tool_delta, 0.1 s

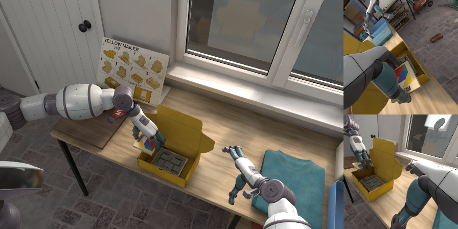R 246 964 537, -45 87 21, 0 -24 97, 119, tips 21 -45 130, 30 159 131, 5 160 132. L -82 1009 730, 1 100 8, -88 -3 47, 95, tips 22 0 154, 30 -115 155, 6 -116 155. Base. Camera 1895, 2 75 67, 100 -3 0

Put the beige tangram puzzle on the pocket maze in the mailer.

R500500500t500500500i500500500m500500500 L497445504500500500485t500485501i500513501m500506500 B500500500
